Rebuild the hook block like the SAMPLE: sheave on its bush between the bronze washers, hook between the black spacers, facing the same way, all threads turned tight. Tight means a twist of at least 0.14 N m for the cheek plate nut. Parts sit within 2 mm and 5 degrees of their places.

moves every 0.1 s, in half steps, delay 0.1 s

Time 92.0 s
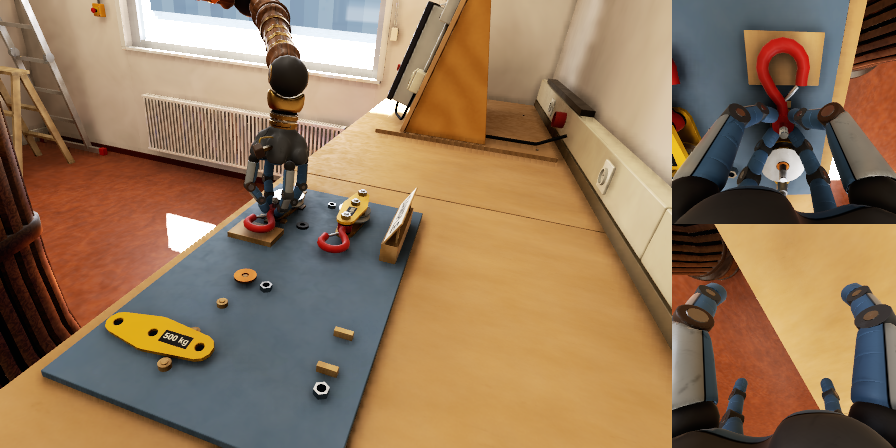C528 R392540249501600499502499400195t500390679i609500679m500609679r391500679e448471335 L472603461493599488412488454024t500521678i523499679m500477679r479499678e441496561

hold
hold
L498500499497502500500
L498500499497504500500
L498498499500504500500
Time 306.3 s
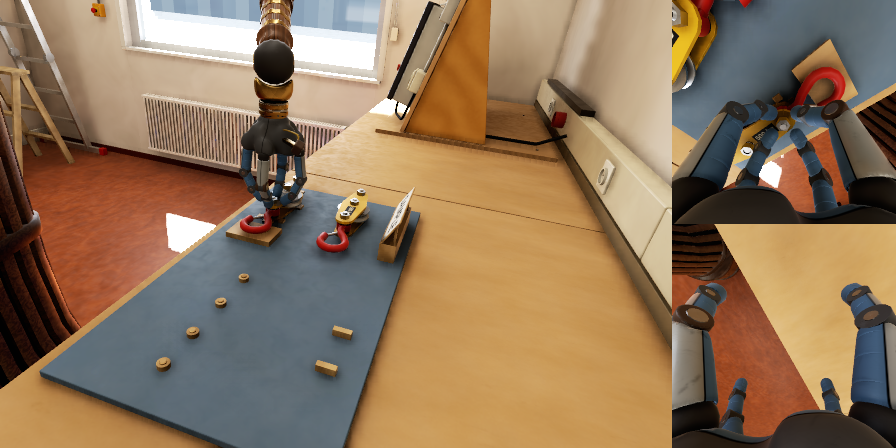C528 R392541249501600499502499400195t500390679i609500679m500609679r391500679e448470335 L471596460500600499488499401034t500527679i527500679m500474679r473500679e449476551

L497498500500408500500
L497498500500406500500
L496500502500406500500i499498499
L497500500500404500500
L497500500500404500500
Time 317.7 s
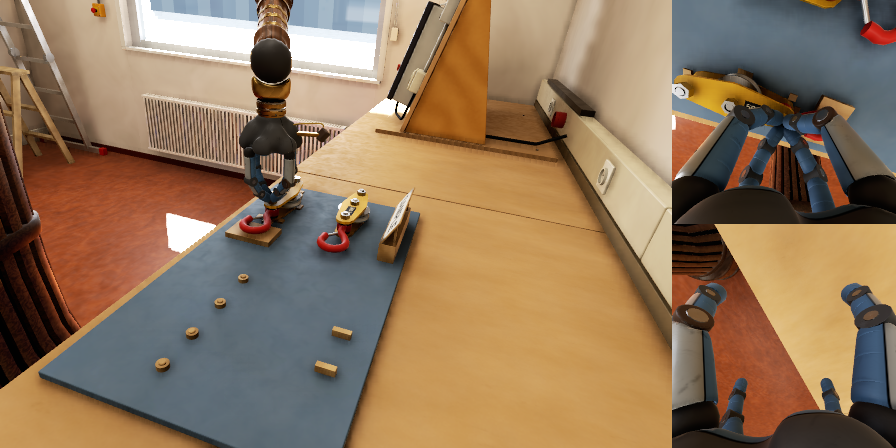C528 R392541249501600499502499400195t500390679i609500679m500609679r391500679e448470335 L470595460501600499574499432004t500511674i516501676m500487674r489499675e447483554

L497506500500542500500
L497506500500566500500
L497506500500546500500
L497506500500516500500
hold
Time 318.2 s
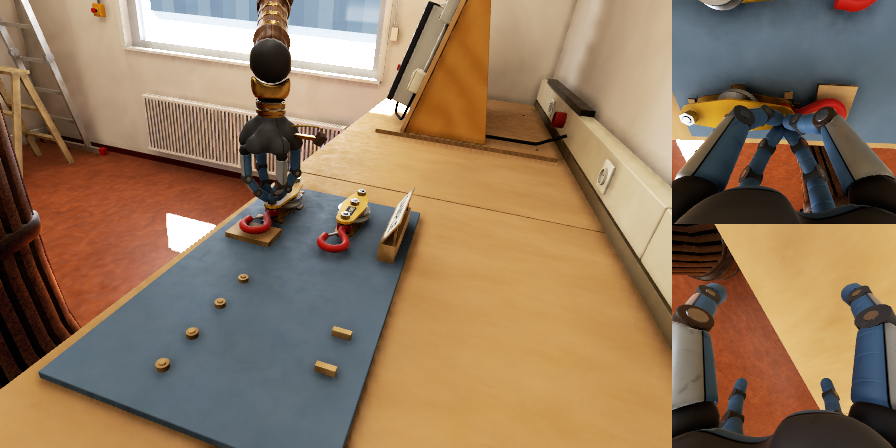C528 R392541249501600499502499400195t500390679i609500679m500609679r391500679e448470335 L470595460501600499548499412004t500511674i516501676m500487674r489499675e448480553

hold
Lt500489492m500518487r523501484
Lt500496496i484499490m500511493r513501490
Lt500508502i500499498m500496501r496501499
Lt500515505i510499503m500487505r486501504
Lt500517506i512498504m501485506r484501505
Lt500516506i514498505m501486506r484501505
Lt500505501m500495501r493500501
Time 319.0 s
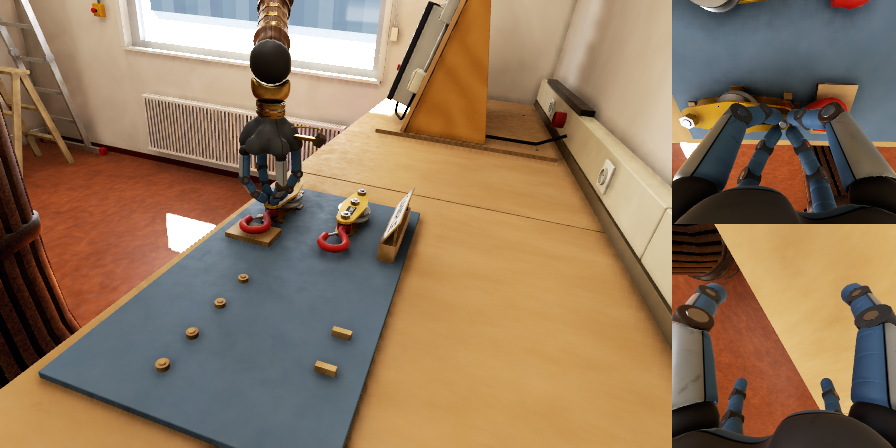C528 R392541249501600499502499400195t500390679i609500679m500609679r391500679e448470335 L470596460501600499547499412026t500523678i522501678m500478677r479500678e448481553

Lt500500499m500496502r499500500
Lt500497499m500497501
Li504500501m500497501
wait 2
Lt500497500i499500501m500501501r504500500
Lt500495500i496500501m500503501r505500500
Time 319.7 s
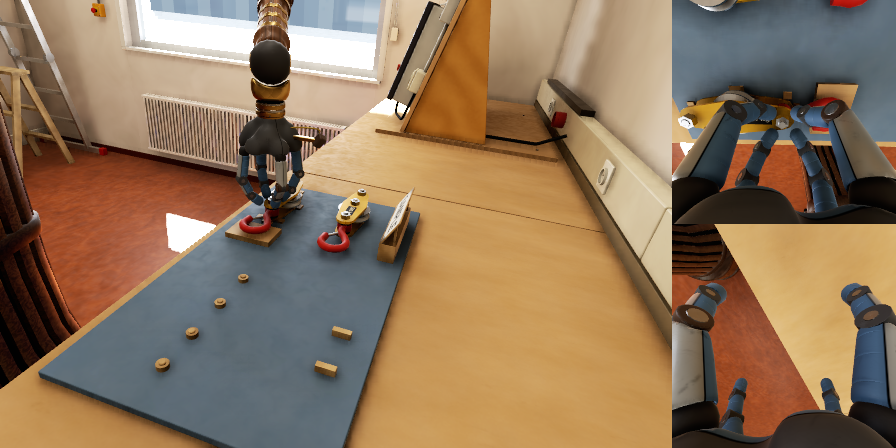C528 R392541249501600499502499400195t500390679i609500679m500609679r391500679e448470335 L470596460501600499547499412033t500527679i528500679m500474678r473500679e448481553

L500500503t500495500i496500500m500504501r506500500
Lt500495500i494500500m500505500r506500500
L499502502t500495500i494500500m500505500r506500500
Lt500495500i495500500m500502500r506500500
Lt500499500i494500500m501500500r506500500
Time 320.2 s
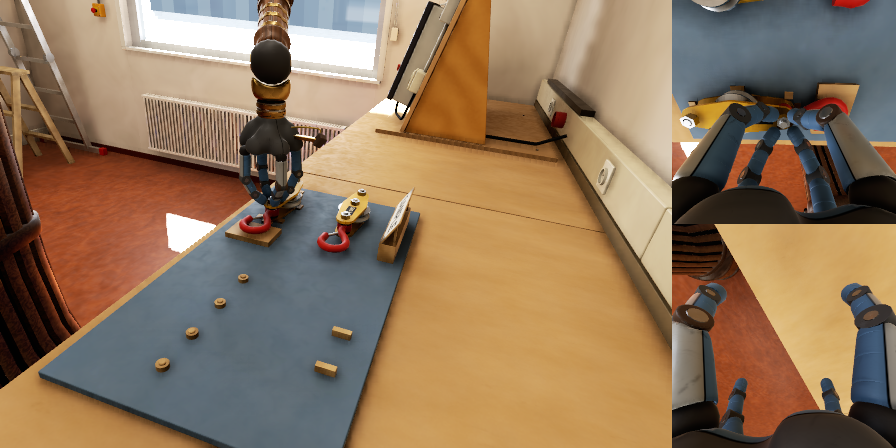C528 R392541249501600499502499400195t500390679i609500679m500609679r391500679e448470335 L470596461501600499547499412022t500520679i522500679m499478679r480500679e448480553

Li497500500r501500499
Lt500494497i493501496m500507497r509500495
Lt500490494i487501492m500514493r516500490
Lt500487493i482500489m500519490r521500487
Lm500514492r521501488
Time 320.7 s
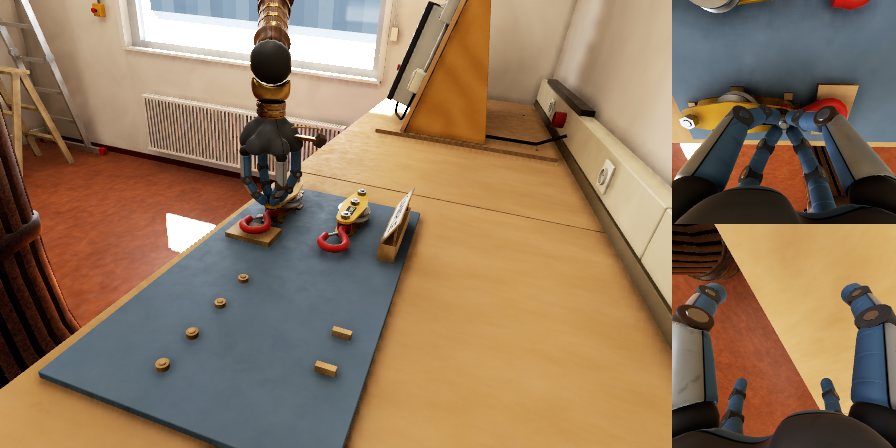C528 R392541249501600499502499400195t500390679i609500679m500609679r391500679e448470335 L470596460501600499547499412014t500517678i519500679m500483677r481499680e448481553

hold
L496500502500502500500
hold
hold
L497500500501538498500
L497500500501578498500
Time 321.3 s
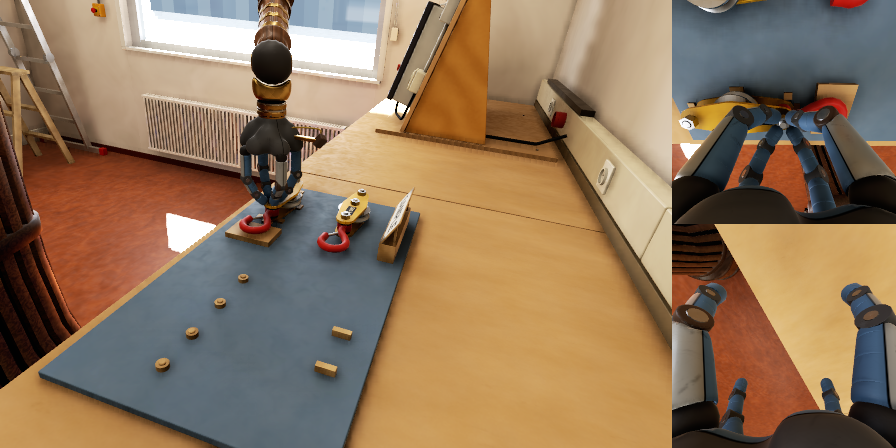C528 R392541249501600499502499400195t500390679i609500679m500609679r391500679e448470335 L470596460501600499546499411013t500517678i519500678m500484677r481500680e448481553

L496500502500590500500
L496500502500584500500i483501491r521495488
L498502503501554498500t500491495i484502491m503514492r520493488
Lt500498499i491501495m502509495r508498495
Lt500497498i489501494m502511494r509499494
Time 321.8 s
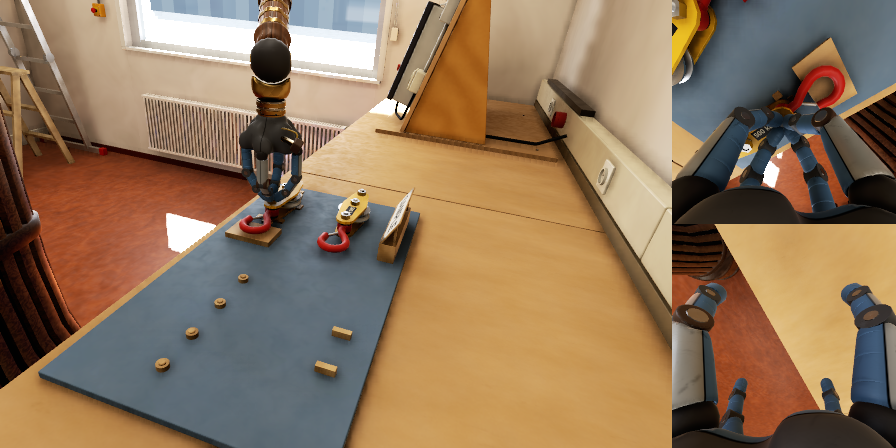C528 R392541249501600499502499400195t500390679i609500679m500609679r391500679e448470335 L470595460501600499479499402005t500510675i515499676m498485676r490501675e449474551

Lt500496498m502512494r510499494
Li488501494r511499494
Lt500500499i494501496m502506496r505500497
L499504502t500509502i504501500m502496500r493500501
Lt500515503i512501502m502488502r485500503
Lt500515504i513500503m502486503r484500503
Lt500511503i513500504m502486504r487500503
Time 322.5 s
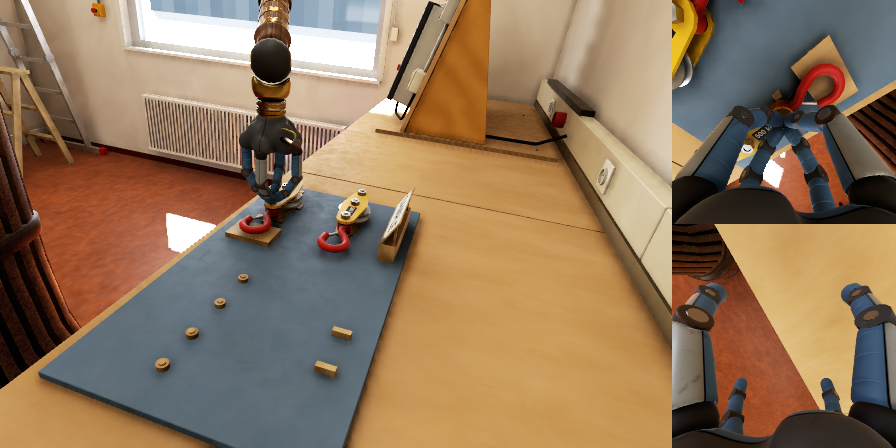C528 R392541249501600499502499400195t500390679i609500679m500609679r391500679e448470335 L470595461501600499478499402014t500517676i517500676m499483676r485500676e449474551

Lt500504502i505500502m501495502r494500502
L497498500t500501501r498500501
Li499500500
Lt500496500i496500500m499503500r503500500
Lt500494500i494500500m499506500r505500500
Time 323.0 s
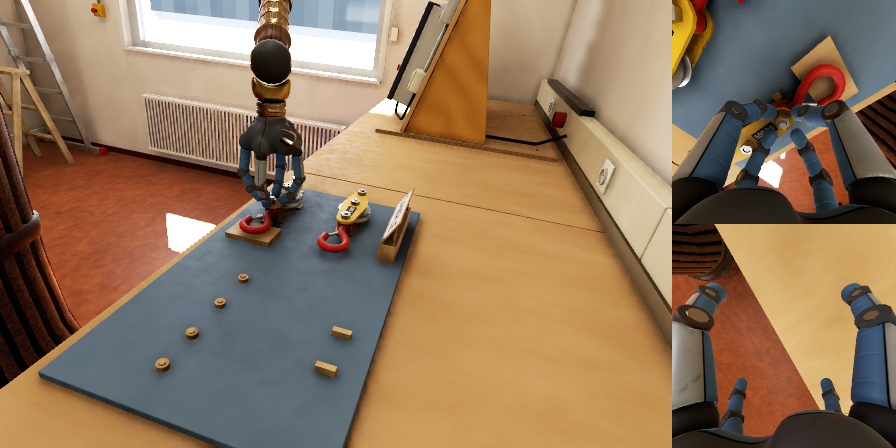C528 R392540249501600499502499400195t500390679i609500679m500609679r391500679e448470335 L470596460501600499479499402035t500527679i528500679m501472679r473500679e449475550

Lt500494500i494500500r505500500
Lt500494500i494500500m500506500r506500500
Lt500494499i494500499m500506499r506500499
Lt500494499i494500499m500506499r506500499
Lt500498500i494500500m500506500r506500500
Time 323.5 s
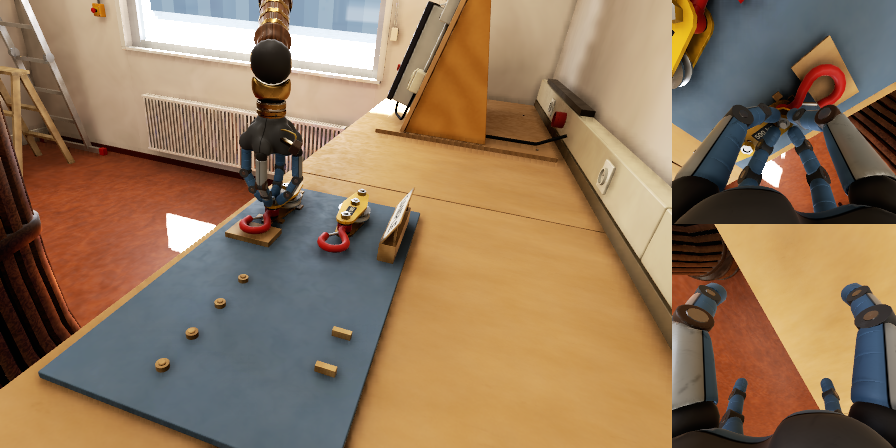C528 R392541249501600499502499400195t500390679i609500679m500609679r391500679e448470335 L470596461501600499479499402020t500519680i520500679m500480679r479500679e449475550

Lt500499499i499500499m500500499
Lm500500499r505500500
Lt500495498i493500497m501506497r504500498
Lt500491496i486500493m500514494r509500494
Lt500487493i479500489m500520490r515500490
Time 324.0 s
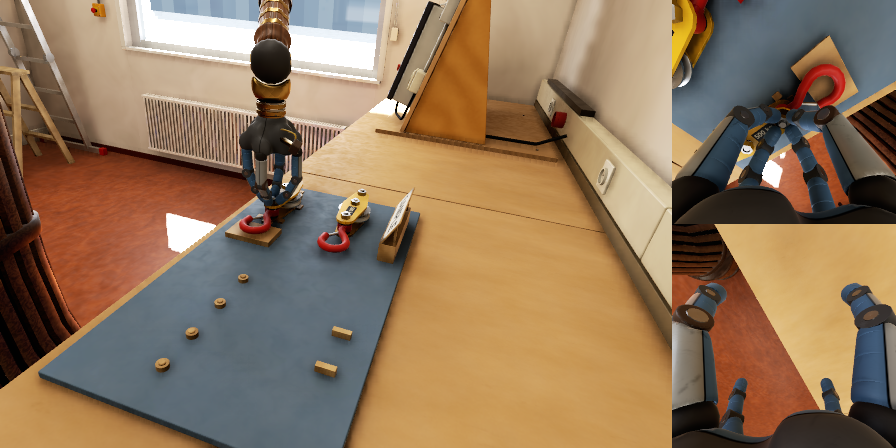C528 R392541249501600499502499400195t500390679i609500679m500609679r391500679e448470335 L470596460501600499479499402018t500518679i520500680m500481679r485500680e449475550

Lm501518490
Lt500487493i479500489m502519490r515500491
Lt500490495i483500491m503515492r509500495
Lt500496498i488500494m502511494
Lt500495497i487500493m502512493r510500494
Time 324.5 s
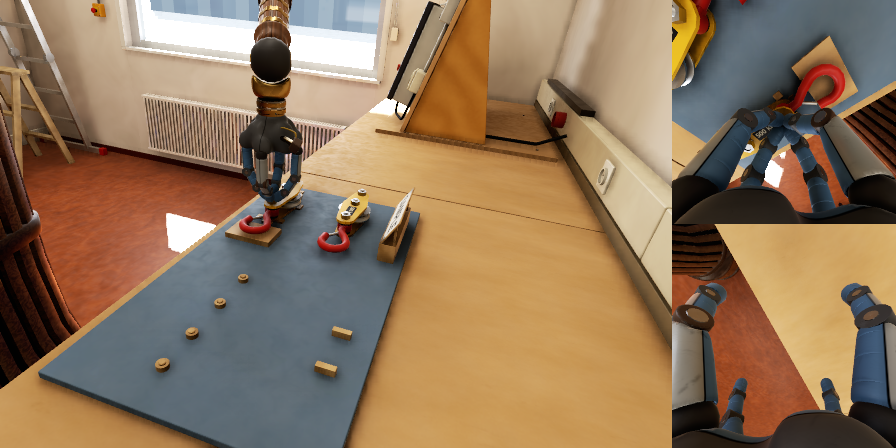C528 R392541249501600499502499400195t500390679i609500679m500609679r391500679e448470335 L470595461501600499479499402004t500511676i513500677m498487677r489500676e449474551

hold
L497510500t500493496i485500491m502514491r512501493
L497514500500502503500
L497514500500514503500
L496514499500524500500
L496514499500518500500
hold
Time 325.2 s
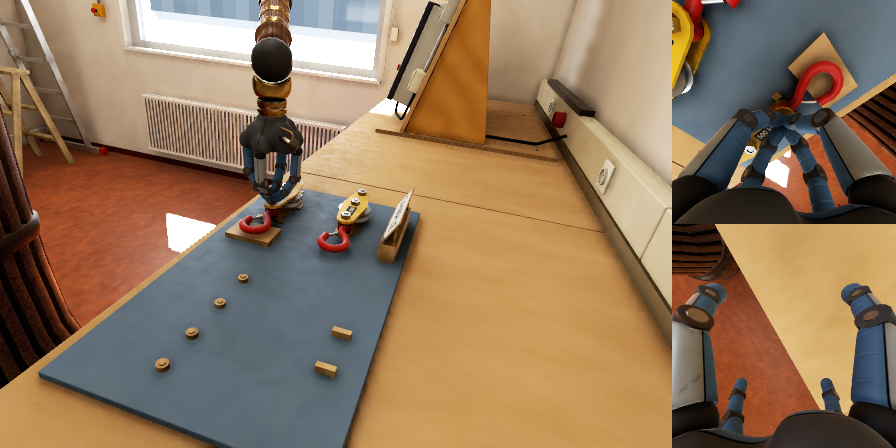C528 R392541249501600499502499400195t500390679i609500679m500609679r391500679e448470335 L470595461501600499470499405004t500511676i513500677m497486677r489499676e449473550

hold
L496510502
L494508501t500498498i491500494m503509494r507501495
Lt500507501i502500499m502498499r496500500
Lt500512503i510500502m502491502r488500503
Lt500514504i512500503m502489503
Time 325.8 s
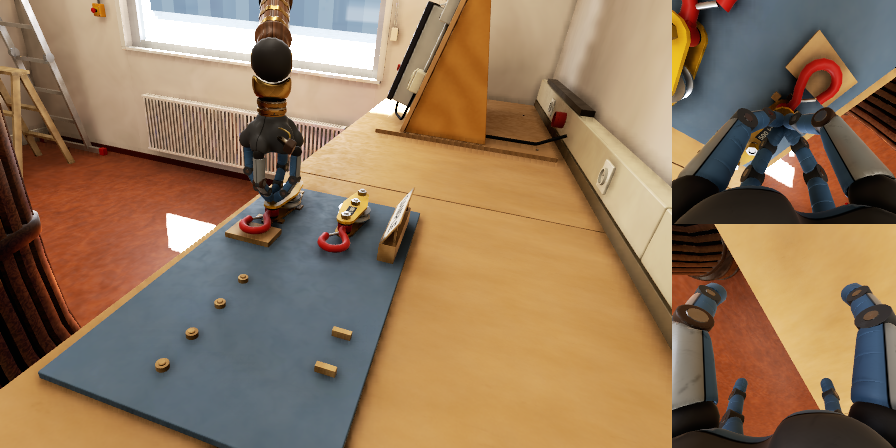C528 R392541249501600499502499400195t500390679i609500679m500609679r391500679e448470335 L470595461501600499467500406005t500511675i513500677m498486676r488500675e449473550

Lt500512504i513500503m502488503r490500503
Lt500504501i510500502m501492502
Li504500501m500497501
Lt500495499i498500500m500502500r503500500
Lt500494500i495500500m500504500r505500500
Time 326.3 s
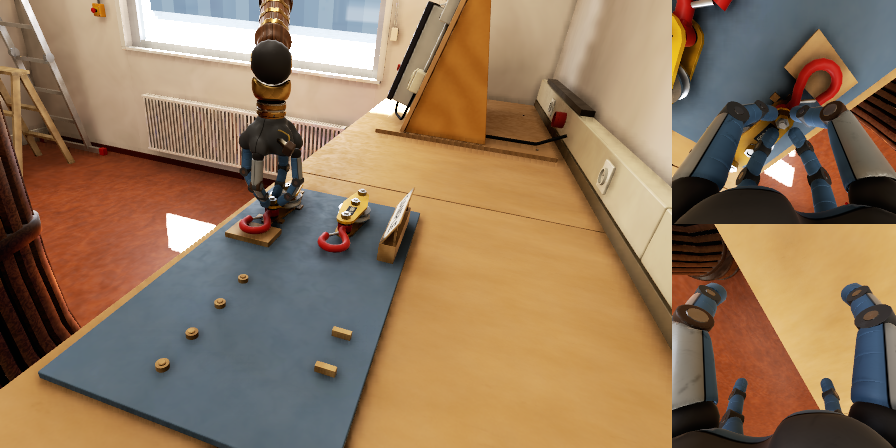C528 R392541249501600499502499400195t500390679i609500679m500609679r391500679e448470335 L470596460501600499467499406030t500525679i526500679m500475679r476500679e450474550

Li494500500m500505500
Lt500495500i499500499m500505500r505500500
Lt500495500m500505500r501500500
Lt500494500m500505500
Lt500500499m499503499r500500499
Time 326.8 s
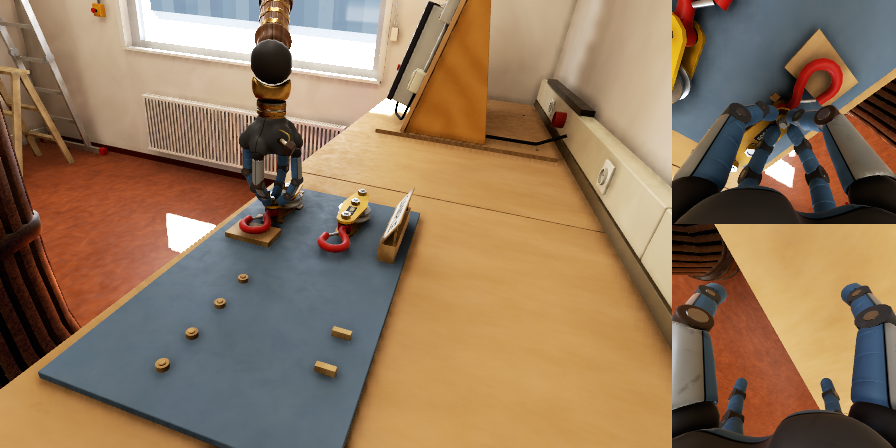C528 R392541249501600499502499400195t500390679i609500679m500609679r391500679e448470335 L470596461501600499467500406019t500518679i525500680m501480679r480500680e450474550

Lt500496497i495500498m499505497r506500497
Lt500495497i493500498m499507496r508500497
L497504500t500494497
L499506502t500496498i497500499m499505497r503500499
L499510502t500496498m499506497
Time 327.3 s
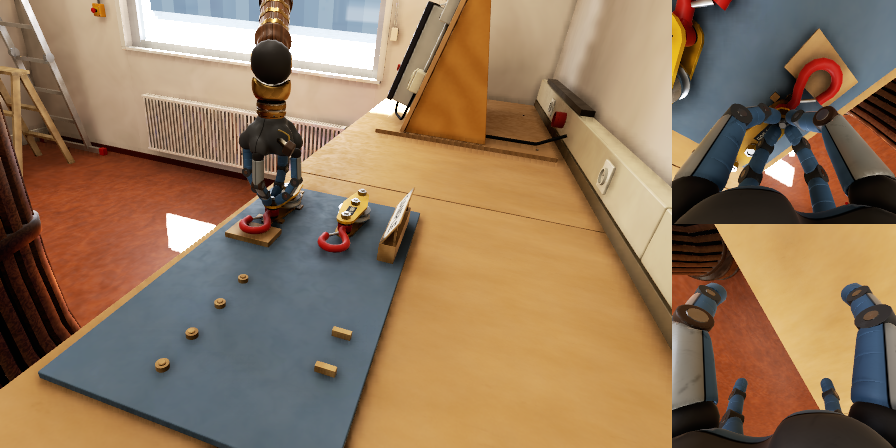C528 R392541249501600499502499400195t500390679i609500679m500609679r391500679e448470335 L470596461501600499467500406016t500517679i520500677m501481679r485500677e450474550

L497512500
Lm500505498
hold
hold
hold
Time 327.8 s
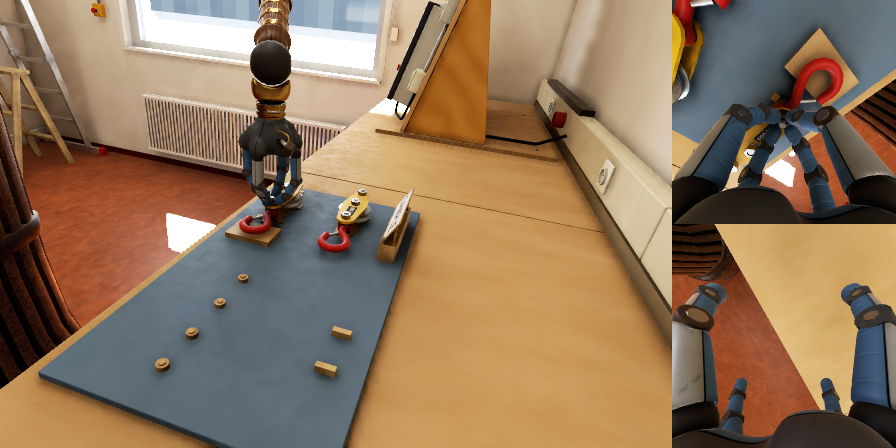C528 R392541249501600499502499400195t500390679i609500679m500609679r391500679e448470335 L470596461501600500467500406016t500518679i520500677m501482678r485500677e450474550

Lt500493496i494500497m500507497r505500497
Lt500486492i485500492m500516492r515500491
Lt500479487i475500484m500526484r525500483
L499510502t500478486i473500482m500528482r526500482
Lt500478486i474500483
hold
L499510502500504500500m502527484
L499510502500520500500t500478486i474501483m509521487r525501483
L499510502500532500500
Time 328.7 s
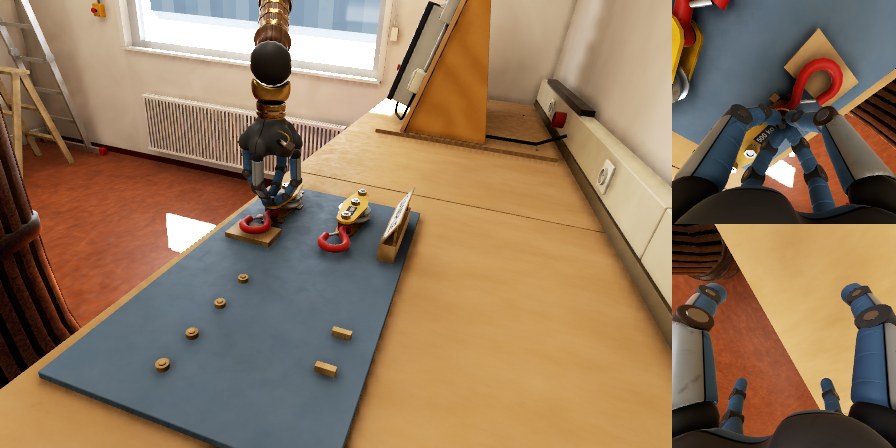C528 R392541249501600499502499400195t500390679i609500679m500609679r391500679e448470335 L470596460501600499466499406010t500516678i518500676m494486675r487500676e450474550

L499510502500524500500i474502483m512520488
L499510502500510500500
Li473505482m514520488
Lm515519488r524499484
L500510500500504500500t499477485i473506482m516519488r523499484
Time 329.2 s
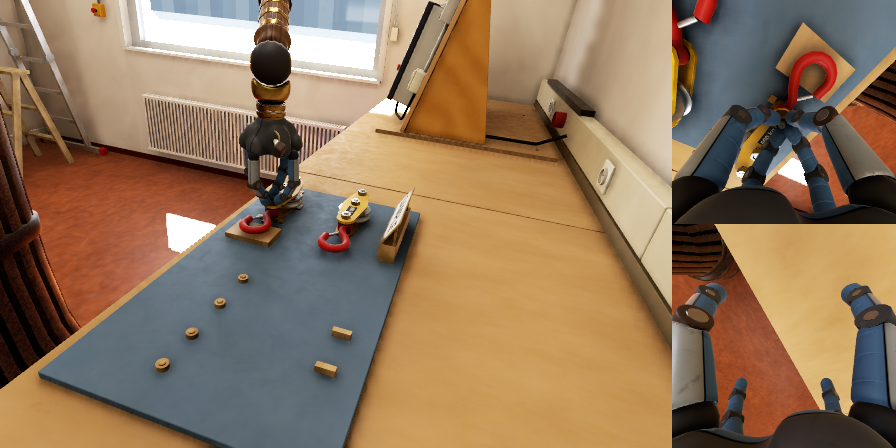C528 R392541249501600499502499400195t500390679i609500679m500609679r391500679e448470335 L470596461501600499452499413010t500517678i519498676m494487675r488502675e450473549

L500510500500522500500
L499510502500536500500t499477485i473507482m518519489r523498485
L500510500500526500500t500479487i474502484m507524484r523498485
Lt500484490i478501487m505523485r520498487
hold
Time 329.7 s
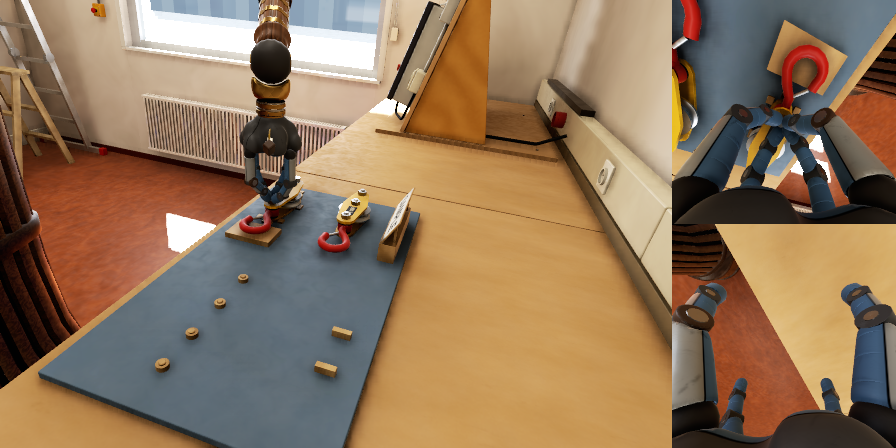C528 R392541249501600499502499400195t500390679i609500679m500609679r391500679e448470335 L469596461501600499437499422004t500509674i517500675m496486676r491501674e450471549

Lt500487492i477500486m504525483r520499486
L500514500
L500506500t500494495i484500490m504517488r512499491
L500500500t500507501i498500499m504501497r496499500
Lt500515503i509500503m504489502r484499504
L498498499t500517505i511499504m504486504r483499505
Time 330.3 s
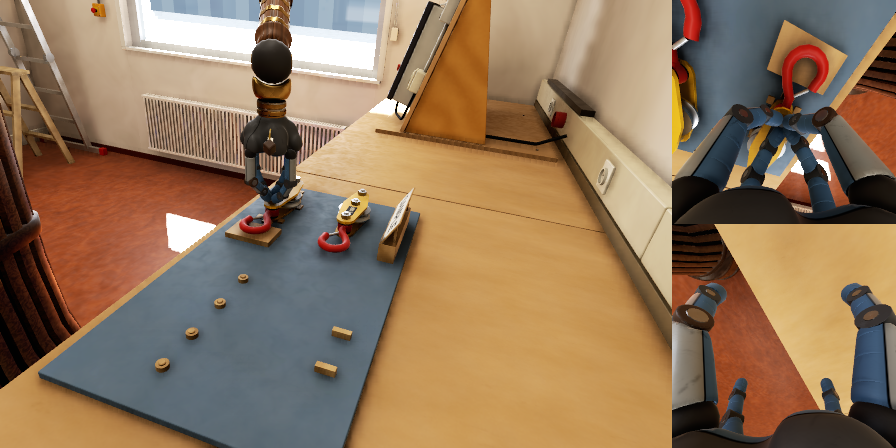C528 R392541249501600499502499400195t500390679i609500679m500609679r391500679e448470335 L470596461500600499437499422006t500511674i516501675m496486675r490501674e450471549

Lt500515505i514499505m504485505
Lt500506502i507500502m502492502r493500502
Li502500501m500498501
Lt500499500i499500500m499501500
hold
Lm500501499
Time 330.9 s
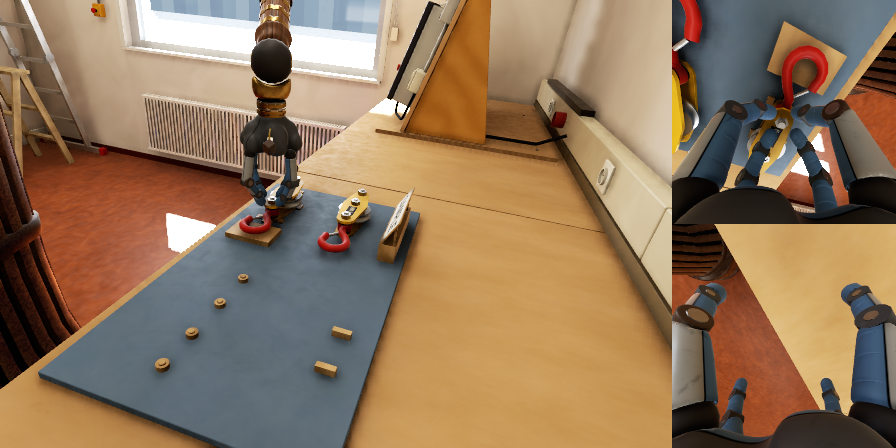C528 R392540249501600499502499400195t500390679i609500679m500609679r391500679e448470335 L470595461500600499437499423035t500527679i528500679m500472679r473500679e450471549

L499500502
hold
L499500502
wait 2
L497500500t500496500i497500500m500502500r503500500
Lt500494500i495500500m500504500r505500500
L497500500i495500500
Lt500494500i494500500m500505500r505500500
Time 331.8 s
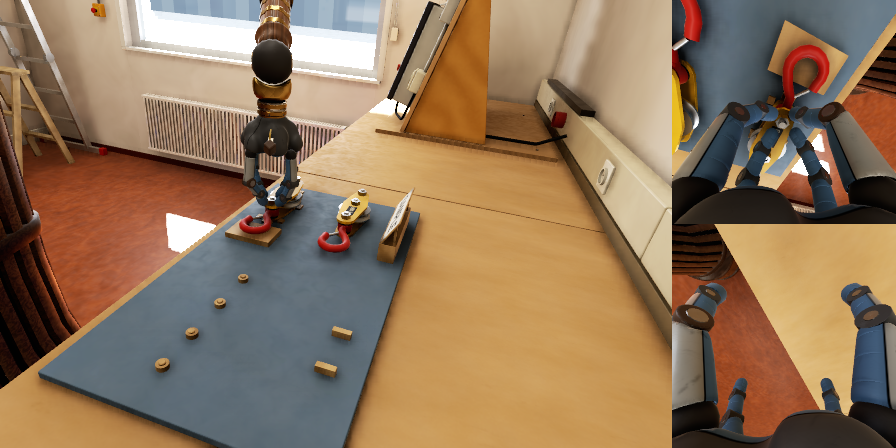C528 R392541249501600499502499400195t500390679i609500679m500609679r391500679e448470335 L470596461500600499437499422028t500523679i524500679m500475679r476500679e450471549

Lt500494500i494500500m500505500r500499500
Lt500494500i494500500m500505500r499500500
Lt500494499i499500499m500505500
Lt500499499m500502500
L499502502t500495497i493500496m500505497r505500498
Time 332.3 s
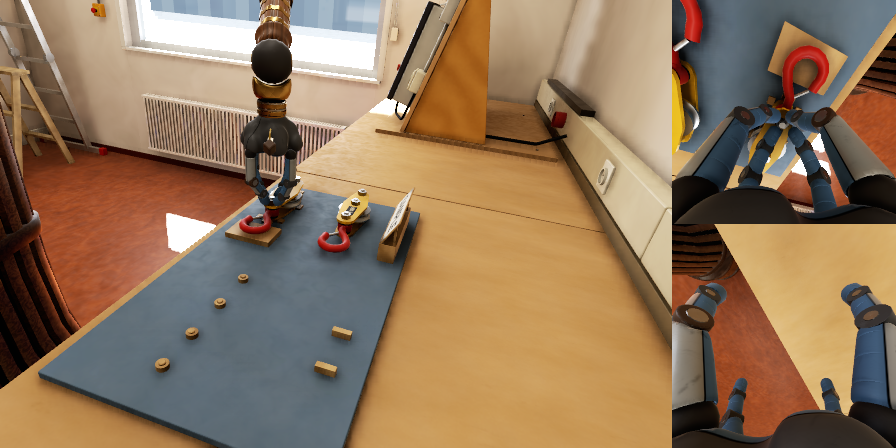C528 R392541249501600499502499400195t500390679i609500679m500609679r391500679e448470335 L470596461500600499437499423017t500517680i520500679m500480680r477500679e450471549

Lt500493496i489500495m500508495r509500496
Lt500494497i491500497m500506496r507500497
Lt500494497m501506497r505500498
L496500502501508498500t500493497m501507497
L498500503501542498500
L498500503500576500500
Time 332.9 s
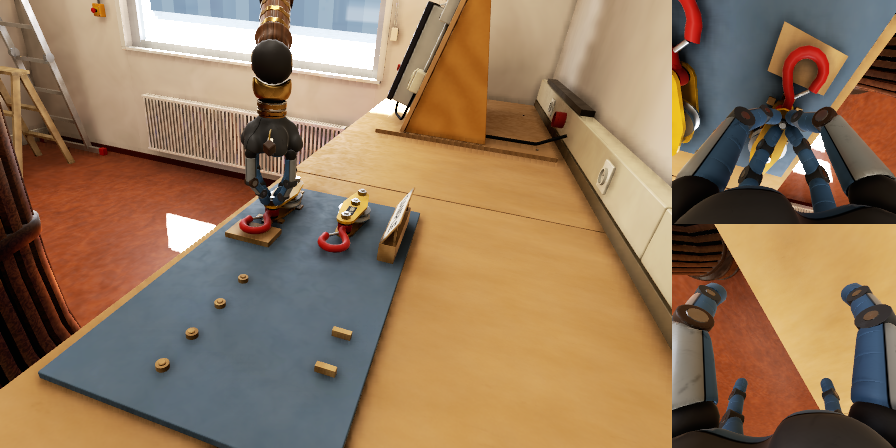C528 R392541249501600499502499400195t500390679i609500679m500609679r391500679e448470335 L470596460501600499435500424016t500516679i518500679m499481678r485500676e450471549

L498502503502592501500
L496502502502596501500i493504496m502506497
L496502502500596500500
L498504503500596500500i493506497m503504498r502497499
L498504503500596500500i497501499m503504498
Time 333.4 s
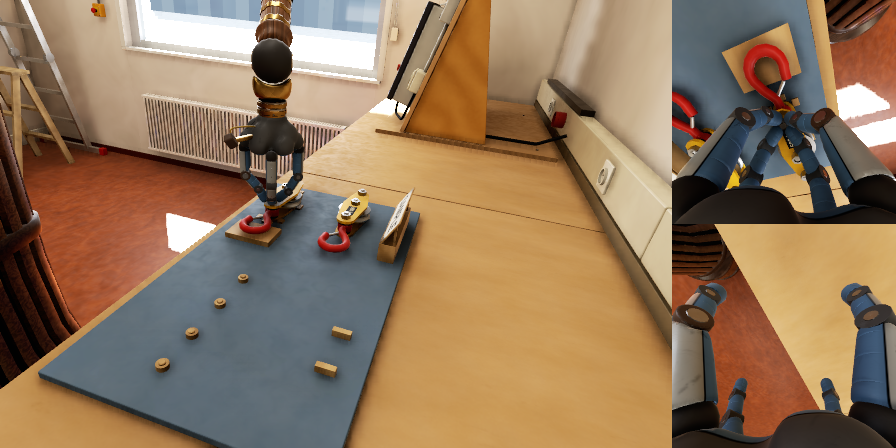C528 R392541248501600499502499400195t500390679i609500679m500609679r391500679e448470335 L470595460500600499400500497011t500514679i515500677m498483677r485502676e451466545

L498506503500596500500r501500500
L498508503500596500500t500497498i497499499m501503499r500501500
L498506503502590501500
L498508503503556500500
hold
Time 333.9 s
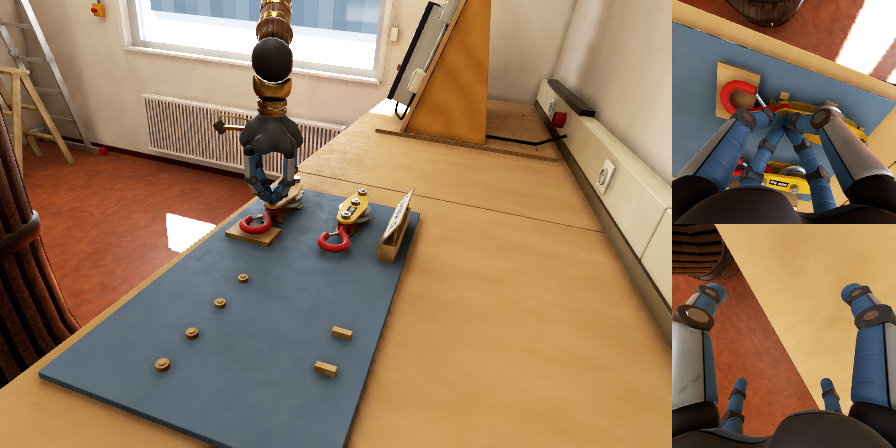C528 R392541249501600499502499400195t500390679i609500679m500609679r391500679e448470335 L470595461500600499435501576007t500512677i512499676m499485676r485501676e452461542

L498508503500502500500
hold
hold
L498506503t500502500i502502500m502499500r498499500
L498504503t500509501i509502502m502493502r493499502
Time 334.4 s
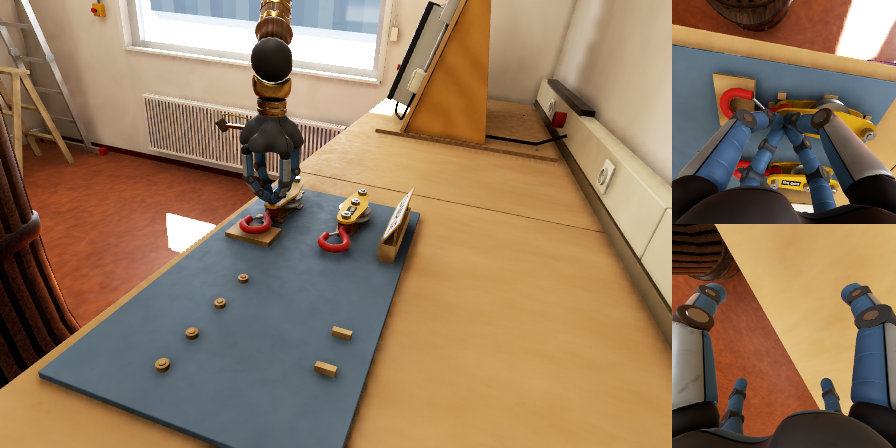C528 R392541249501600499502499400195t500390679i609500679m500609679r391500679e448470335 L470595460500600499442501581007t500512677i512498676m498486676r485501676e452460542

Lt500513502i514502503m502488503r489499503
L497504500500494500500t500514502i514501503m502487503
L496500499500460500500t500508501m501490502r494500502
L496498499500424500500t500503500m500496501
L497498500500408500500i501500500m500499500
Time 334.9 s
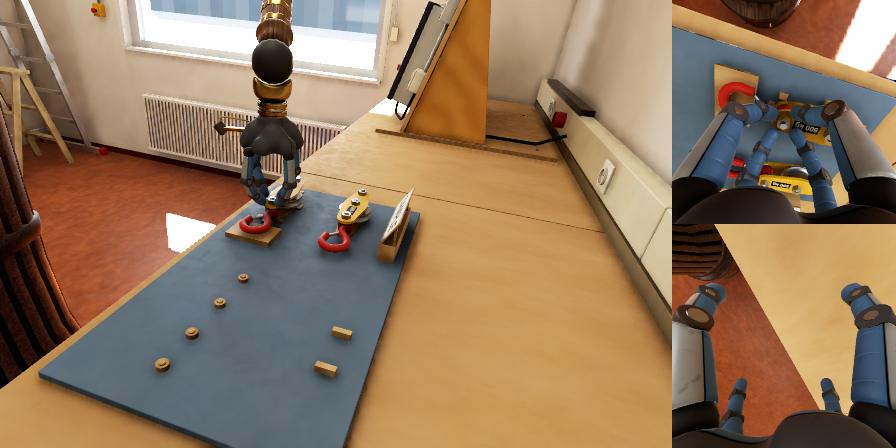C528 R392541249501600499502499400195t500390679i609500679m500609679r391500679e448470335 L470596461500600499426501567035t500527679i526500679m500473679r474500679e452461542

L499498502500406500500m500501500r499500500
L499500502500406500500
L497500500498408499500
L497500500498408499500
L496500502499406502500
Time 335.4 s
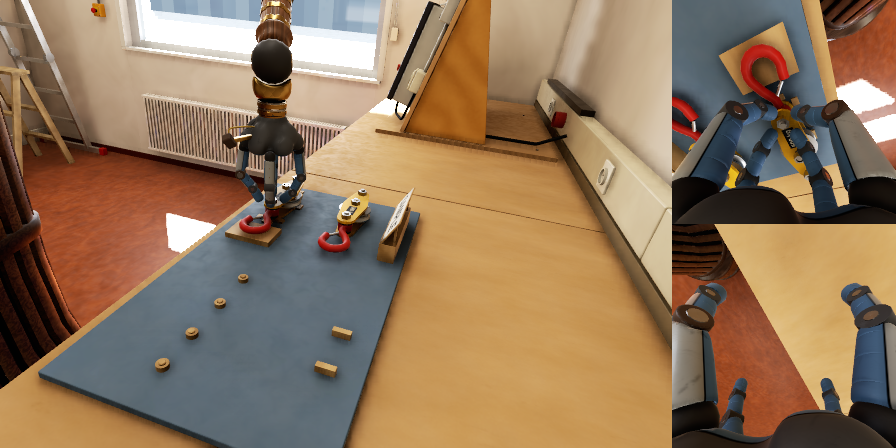C528 R392541249501600499502499400195t500390679i609500679m500609679r391500679e448470335 L470596461501600499401500484034t500527679i527500679m500473679r473500679e451466545

L497500500499406502500
L497498500498406499500e495528514
L499498502501406498500
L497500500500408500500
L497500500500408500500
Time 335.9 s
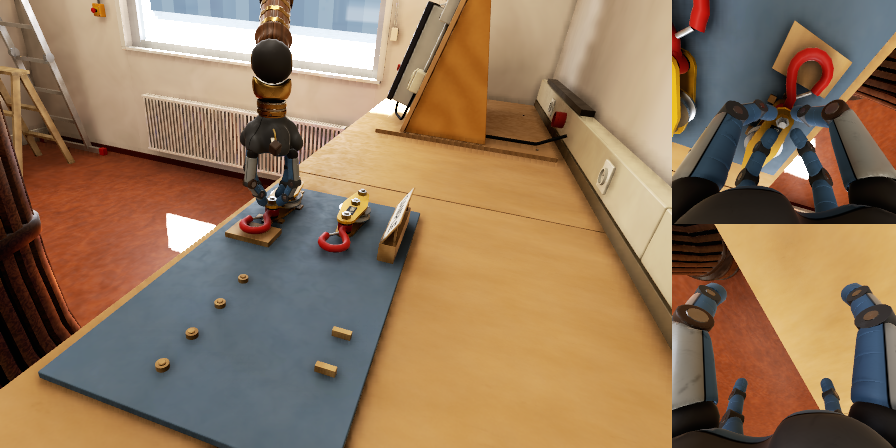C528 R392540249501600499502499400195t500390679i609500679m500609679r391500679e448470335 L470596461500600499452500412034t500527679i527500679m500473679r473500679e450472549

L497500500500406500500
L497498500500406500500
L497498500498408499500
L497500500498408499500
L497500500500406500500
